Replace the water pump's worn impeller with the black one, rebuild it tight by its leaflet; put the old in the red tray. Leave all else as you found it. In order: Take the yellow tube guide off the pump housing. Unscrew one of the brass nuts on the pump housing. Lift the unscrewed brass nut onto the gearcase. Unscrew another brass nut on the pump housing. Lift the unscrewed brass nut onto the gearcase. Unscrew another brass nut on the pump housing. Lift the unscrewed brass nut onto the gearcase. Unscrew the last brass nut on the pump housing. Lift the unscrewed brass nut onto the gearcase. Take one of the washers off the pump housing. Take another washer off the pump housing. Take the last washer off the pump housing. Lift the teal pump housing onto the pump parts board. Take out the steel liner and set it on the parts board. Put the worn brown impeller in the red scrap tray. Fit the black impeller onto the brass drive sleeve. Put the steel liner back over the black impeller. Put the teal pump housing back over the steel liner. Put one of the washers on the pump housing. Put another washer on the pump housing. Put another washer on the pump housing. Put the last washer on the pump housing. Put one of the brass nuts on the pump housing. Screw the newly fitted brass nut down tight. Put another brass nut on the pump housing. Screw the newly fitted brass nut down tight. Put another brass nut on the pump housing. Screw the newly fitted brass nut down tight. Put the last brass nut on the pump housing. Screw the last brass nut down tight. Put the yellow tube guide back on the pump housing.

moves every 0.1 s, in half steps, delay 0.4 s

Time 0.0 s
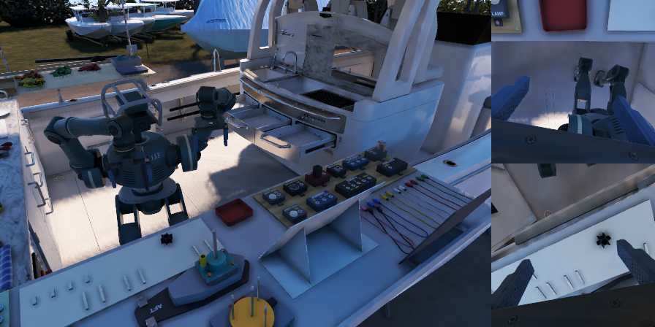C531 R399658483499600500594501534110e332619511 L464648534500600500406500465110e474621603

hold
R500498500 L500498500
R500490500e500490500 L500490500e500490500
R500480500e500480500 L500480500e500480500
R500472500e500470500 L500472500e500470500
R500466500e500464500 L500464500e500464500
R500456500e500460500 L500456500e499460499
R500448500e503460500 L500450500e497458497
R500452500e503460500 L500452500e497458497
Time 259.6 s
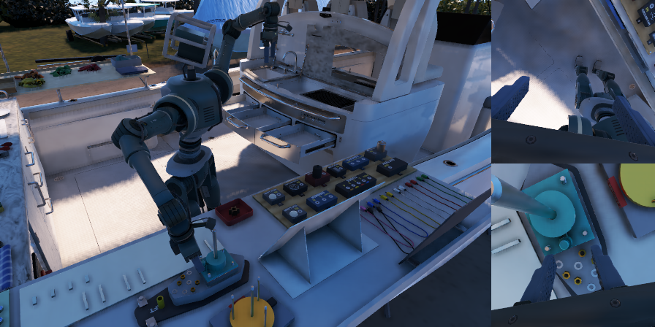C531 R461691417518598509542500409038e412606469 L527585644500600500470500405110e479558696

R480526475490490519500
R488518484494492514500
R495508494
R499500499499500501500
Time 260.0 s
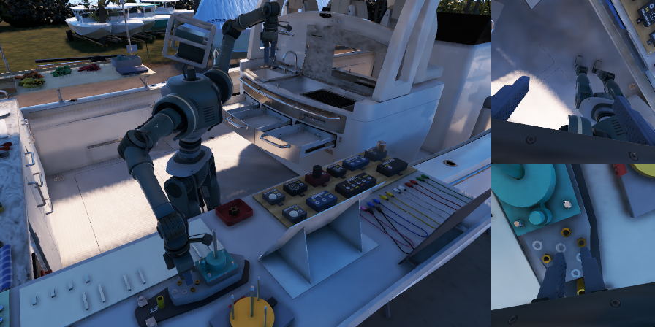C531 R455698411506600503547500412021e416612467 L527585644500600500470500405110e479558696

hold
R500500500
R500512500
R500526500
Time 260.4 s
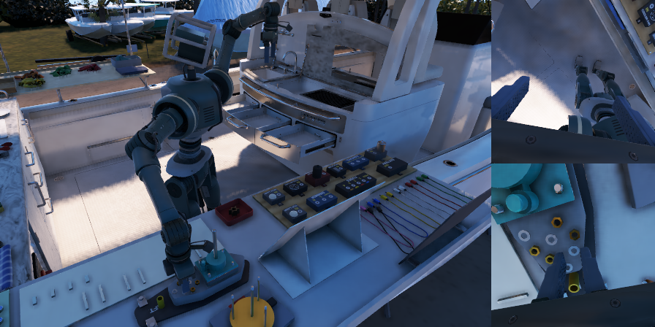C531 R453700409499600500550501413021e421612467 L527585644500600500470500405110e479558696

R499526499
R499518499
R500510500
R500506500
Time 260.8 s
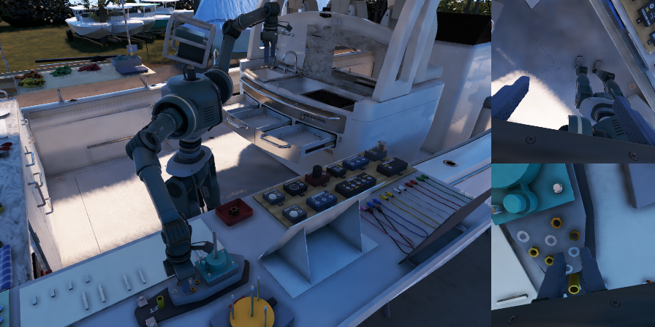C531 R453703408499600500550501413021e422613467 L527585644500600500470500405110e479558696

hold
hold
R500502500500500500489
hold
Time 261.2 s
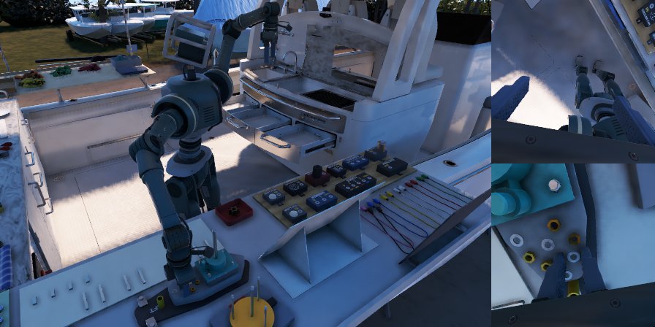C531 R453706408499600500550501413021e424614467 L527585644500600500470500405110e479558696

hold
hold
hold
hold
hold
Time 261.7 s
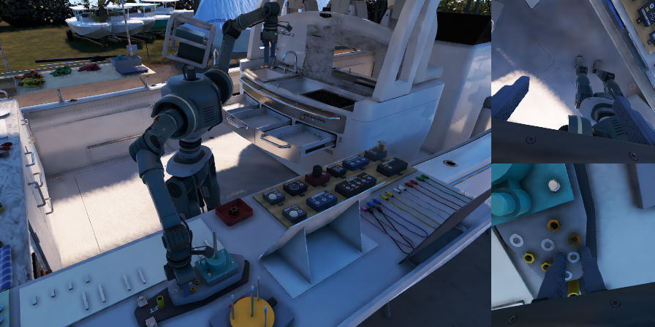C531 R453706408499600500550500413021e424614467 L527585644500600500470500405110e479558696

R500500500500500500494
R500498500
R500494500
R500492500
R500488500
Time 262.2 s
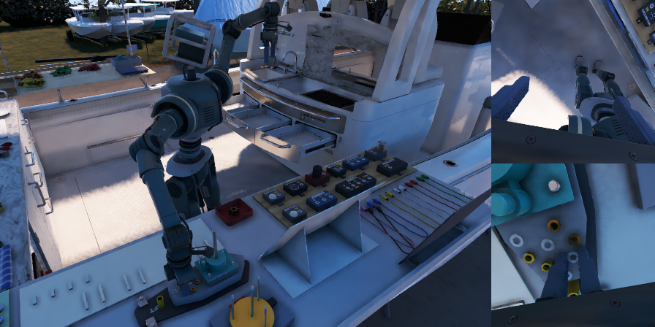C531 R453706408499600500550500413015e423614467 L527585644500600500470500405110e479558696

R500486500
R500488500
hold
hold
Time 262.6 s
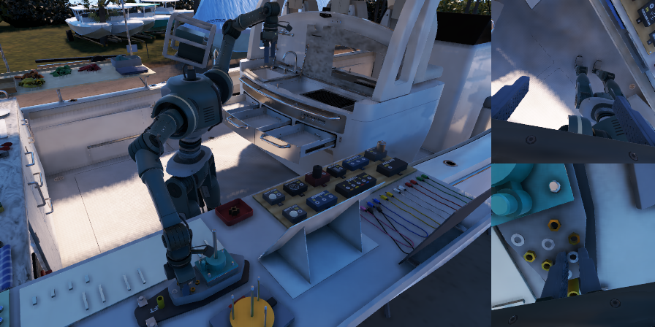C531 R453704408499600500550500413015e422613467 L527585644500600500470500405110e479558696

R507482502500498500500
R517460507500496500500
R534448520500494500500
R554444530500492500500
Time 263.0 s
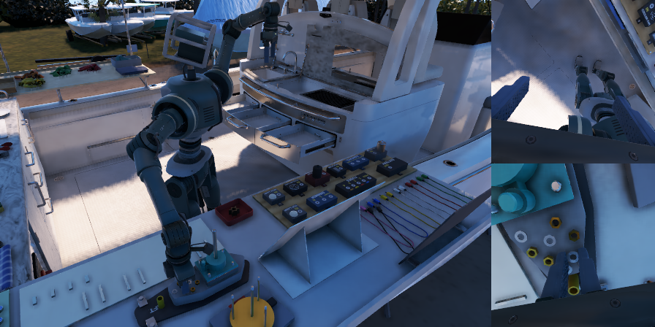C531 R453702408499600500550501413015e422613467 L527585644500600500470500405110e479558696

R565448533500494500500
R565462533501494501500
R550494525500494500500
R529520514500496500500
